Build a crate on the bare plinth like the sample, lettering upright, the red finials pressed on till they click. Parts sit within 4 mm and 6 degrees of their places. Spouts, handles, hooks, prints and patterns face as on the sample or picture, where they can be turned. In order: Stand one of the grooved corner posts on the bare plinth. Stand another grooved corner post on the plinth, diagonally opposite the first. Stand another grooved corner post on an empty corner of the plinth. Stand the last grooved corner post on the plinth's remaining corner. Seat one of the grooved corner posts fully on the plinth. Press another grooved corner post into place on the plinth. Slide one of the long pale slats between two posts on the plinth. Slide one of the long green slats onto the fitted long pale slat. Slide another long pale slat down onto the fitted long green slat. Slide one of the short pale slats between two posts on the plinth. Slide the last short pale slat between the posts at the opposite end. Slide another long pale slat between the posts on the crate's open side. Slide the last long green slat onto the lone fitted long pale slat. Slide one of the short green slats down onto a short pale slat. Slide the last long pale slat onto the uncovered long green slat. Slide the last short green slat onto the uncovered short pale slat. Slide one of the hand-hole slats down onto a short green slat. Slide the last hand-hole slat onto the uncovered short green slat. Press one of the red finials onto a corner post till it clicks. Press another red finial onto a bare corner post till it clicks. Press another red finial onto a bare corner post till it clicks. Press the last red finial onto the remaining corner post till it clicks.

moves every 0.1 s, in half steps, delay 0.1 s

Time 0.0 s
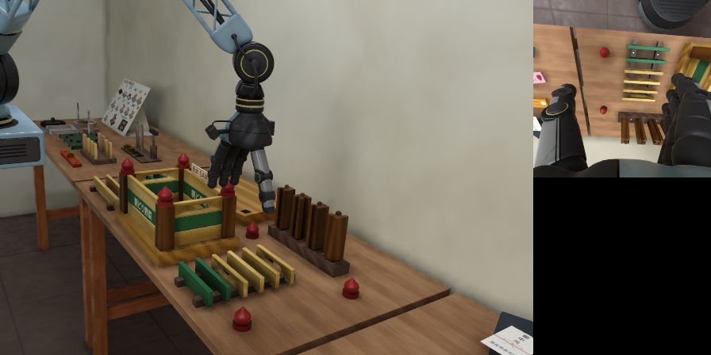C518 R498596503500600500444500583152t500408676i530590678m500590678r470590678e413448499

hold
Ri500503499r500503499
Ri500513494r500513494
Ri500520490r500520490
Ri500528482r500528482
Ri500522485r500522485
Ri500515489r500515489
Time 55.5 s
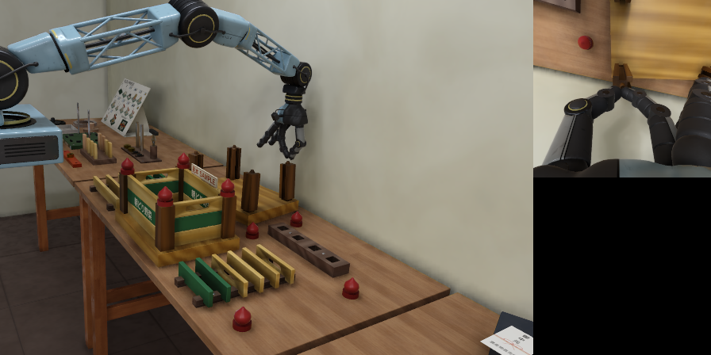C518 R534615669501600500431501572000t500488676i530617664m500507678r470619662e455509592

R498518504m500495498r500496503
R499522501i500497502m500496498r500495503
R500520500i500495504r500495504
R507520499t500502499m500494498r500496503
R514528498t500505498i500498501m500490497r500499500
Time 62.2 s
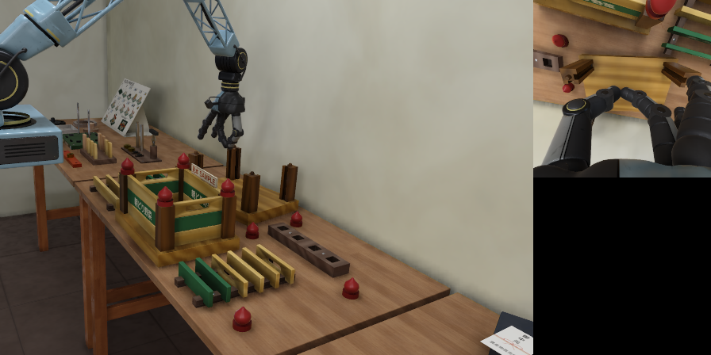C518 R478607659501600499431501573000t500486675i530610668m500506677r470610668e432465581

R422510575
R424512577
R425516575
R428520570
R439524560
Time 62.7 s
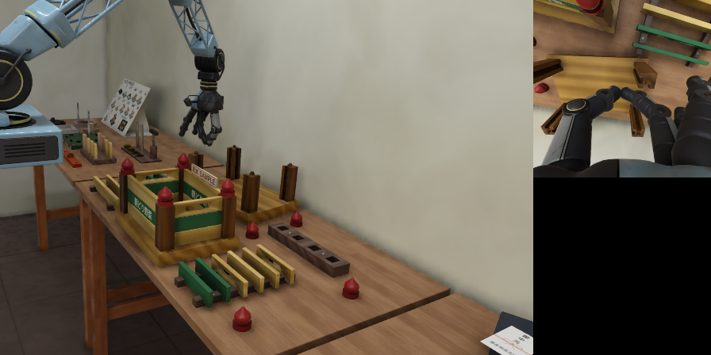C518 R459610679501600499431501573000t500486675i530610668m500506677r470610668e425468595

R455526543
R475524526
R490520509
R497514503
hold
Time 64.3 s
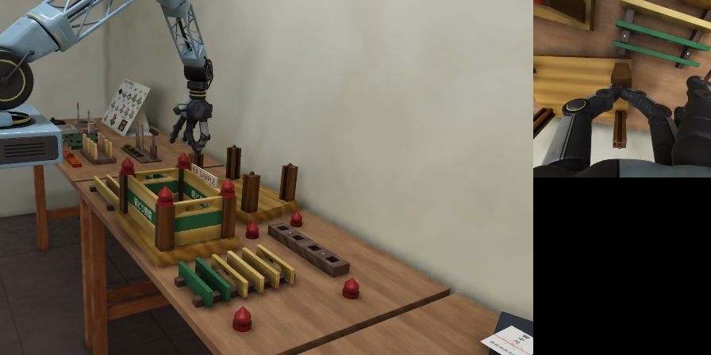C518 R450620688501600500431500573000t500486676i530610668m500505675r470610668e423475605

R503522497
Rt500502499m500501502
hold
Rt500506498i500501499m500495500r500501499
R502518496t500511496m500489497
R503504495t500507497i500505497m500495499r500504497
R504490496t500498499i500510493m500507502r500510493
R503488497t500492500i500513490m500514503r500513490
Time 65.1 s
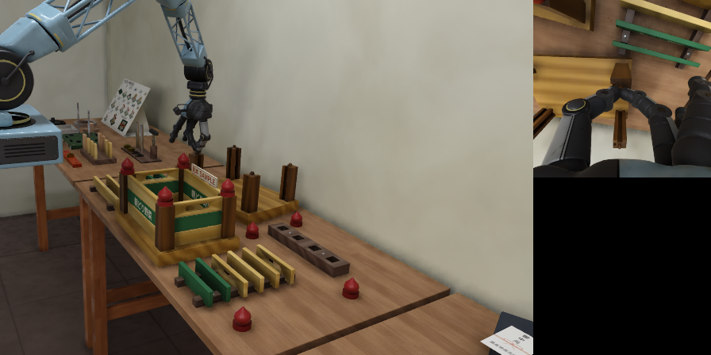C518 R450619688501600500431500573000t500486675i530613666m500505675r470613666e423475605

Rt500492501m500514503
Rt500494501m500510502
Rm500504501r500503497
hold
Rt500490504i500496503m500510503r500498501
Rt500468508i500485511m500527505r500487509
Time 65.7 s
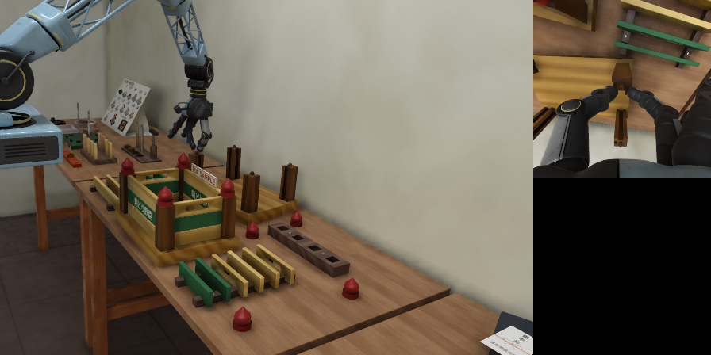C518 R450618688501600500431501573017t500479676i530624657m500519678r470622659e423474605

Rt500442505i500477516m500552505r500477515
Rt500441499i500472517m500551501r500480512
Rt500454493i500479511m500545495
Ri500487506m500527493
Rt500488495
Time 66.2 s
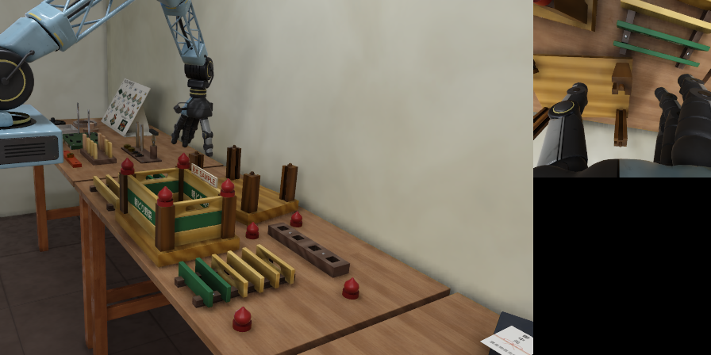C518 R450618688501600500431501573133t500419681i530596676m500576683r470593679e423474605

hold
R500498500t500499498i500497500m500500499r500498498
R500486500t500503499i500494500m500495500r500495498
R494476500t500507499i500492500m500492500r500491498
R469478496500508500500t500509500i500490500m500490500r500492498
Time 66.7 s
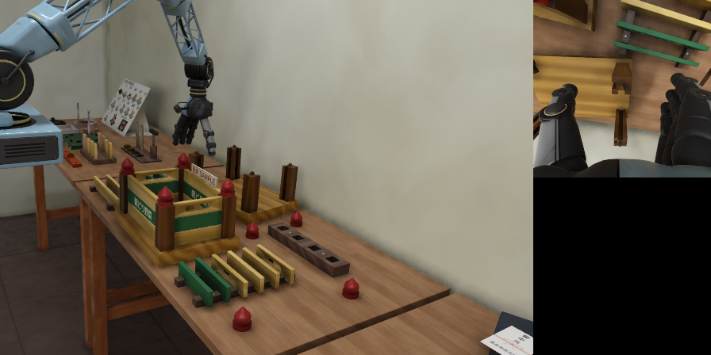C518 R450616688501600500431501573152t500411676i530586678m500587678r470585680e422472604

R439492493501520501500t500510500i500490500m500490500r500492499
R411510488501536501500t500509500i500489500m500490500r500491500
R399522486501552501500t500508500i500490500m500489500r500490500
R393530486501562501500t500506500i500489500m500489500r500489500
R392532487503568500500t500506500i500489500m500489500r500489500
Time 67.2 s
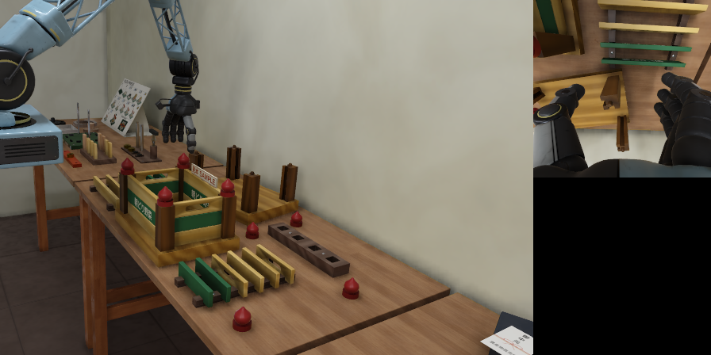C518 R434617686500600501450499587125t500423676i530572678m500572678r470573679e412466606

R393534486504570502500t500507500i500489500m500489500r500489500
R393534486504568502500t500508500i500489500m500489500r500489500
R399534486503566500500t500508499i500488500m500489500r500489500
R402536486503564500500t500509499i500488500m500489500r500489500
R404534486503562500500t500510500i500488500m500488500r500489500
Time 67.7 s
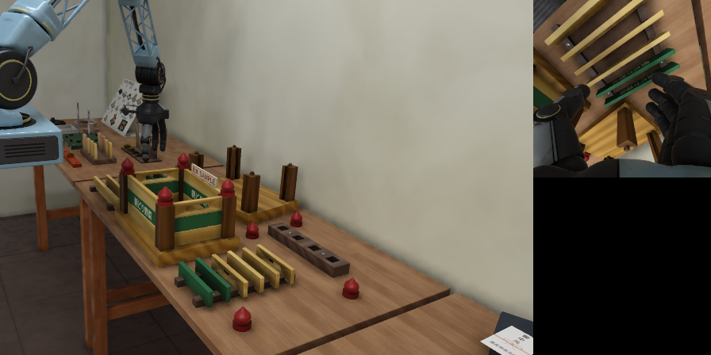C518 R407625683501600504509496599099t500433676i530556678m500556678r470556678e391462615

R407534487501562499500t500510500i500489500m500488500r500488500
R410534490501560499500t500511500i500489500m500488500r500488500
R411536491501558499500t500510500i500488500m500488500r500488500
R413538487501556499500t500510500i500488500m500488500r500488500
R410542487503552497500t500510500i500488500m500488500r500488500
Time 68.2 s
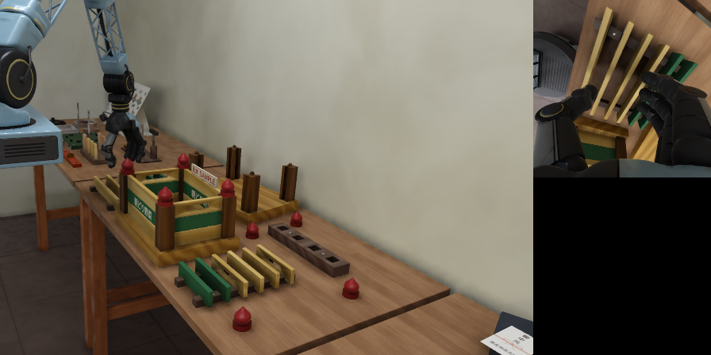C518 R383634681504600505560493580069t500446676i530539678m500539678r470539679e367463624

R411546488502546496500t500511500i500488500m500488500r500488500
R434548492500530497500t500512500i500488500m500488500r500488500
R461542495500516500500t500512500i500494500m500494500r500494500
R486532496t500512500i500495500m500495500r500494500
R496520498t500513500
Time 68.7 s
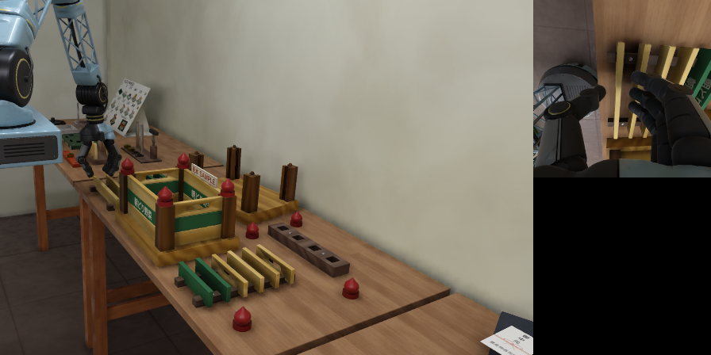C518 R365646679508600504583491555037t500461676i530522678m500522679r470523679e346471632

R500510500500500500500t500513500
R500502500t500503499i500497499m500497499r500497499
R500498500t500509497i500494498m500494498r500494498
Rt500503500i500500499m500500499r500500499
R500502500t500502500i500501500m500501500r500500499
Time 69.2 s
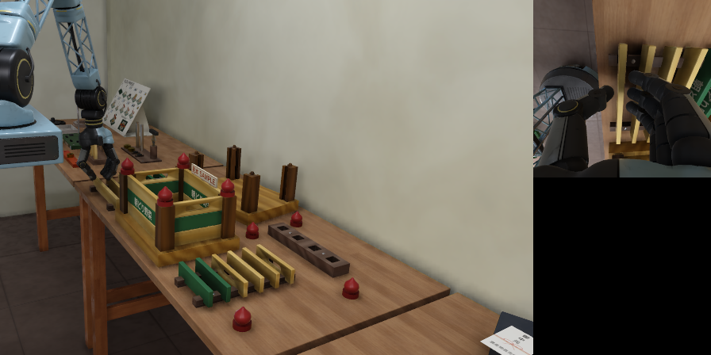C518 R364649679508600504583491555020t500474675i530518678m500518678r470518678e345473633

R501508504t500506499i500499500m500499500r500499500
R500518506501500499500t500500501i500502501m500502501r500502501
R501528504t500501500i500501501m500500501r500501501
R500534500t500499501m500502501r500502501
R501530499i500501500m500501500
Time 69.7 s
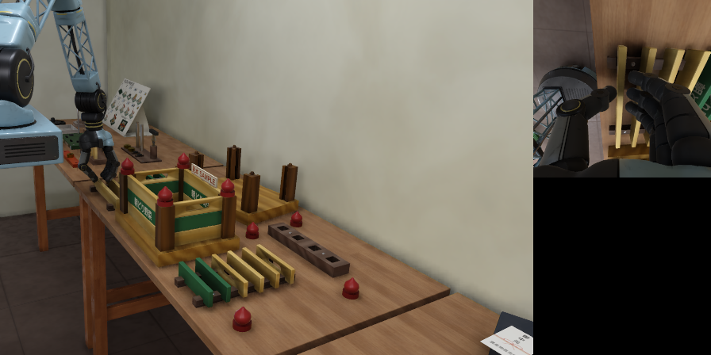C518 R364652680508600505583490555017t500478675i530518678m500518678r470518678e345476635

R500520500r500501500
hold
R500502500
Rr500499500
Rt500504500i500496500m500496500r500496500
Rt500505500i500495500m500495500r500495500
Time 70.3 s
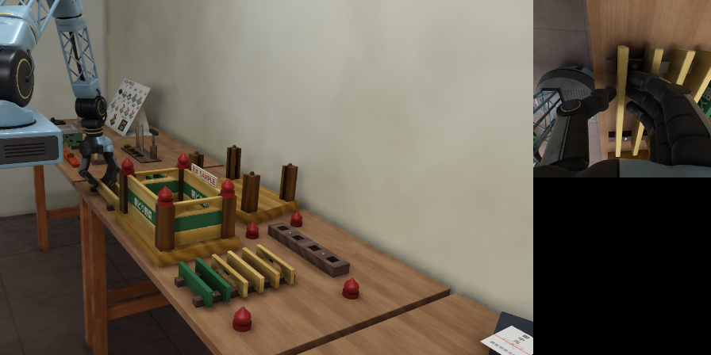C518 R365657680508600505583490555018t500478676i530519678m500519678r470519678e345479638

Rt500505500m500495500r500495500
Rt500505500i500495500m500495500r500495500
Rt500500499i500495500m500498500r500498500
Rt500505498i500498499m500497499r500497499
Rt500515494i500494497m500493497r500493497
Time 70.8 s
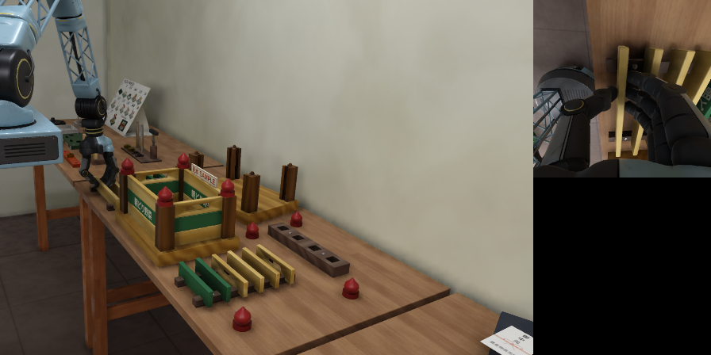C518 R365656680508600505583490555010t500481677i530514678m500514679r470514679e345479638

Rt500524489i500491495m500489495r500489495
Rt500525488i500489495m500488495r500488495
Ri500488495m500487495r500487495
hold
hold
R500486500
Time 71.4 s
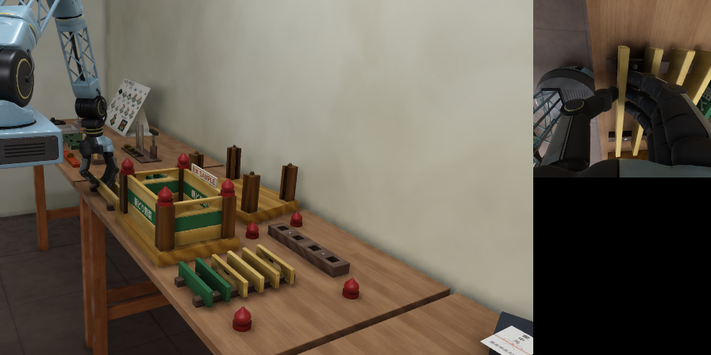C518 R365657680508600505583490555007t500483675i530514677m500513678r470513678e345479638

R500470500
R507444505
R518426514
R542420532
R564428547500498500500
